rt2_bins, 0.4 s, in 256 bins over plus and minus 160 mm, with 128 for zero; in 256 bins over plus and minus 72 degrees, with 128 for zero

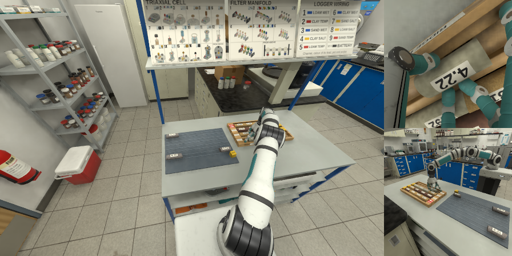R 636 -463 897, 2 0 -100, 100 -3 2, 34, tips 0 -30 147, 89 -29 145, 12 19 146, -13 19 146, -95 -31 143. Base. Camera 25 168 1664, 72 -14 -68, -18 -98 0

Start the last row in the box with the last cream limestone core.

0 129 128 137 128 128 128 184 128 124 128 131 127 126 131 133 128 124 133 127 126 127 126 128 128 128
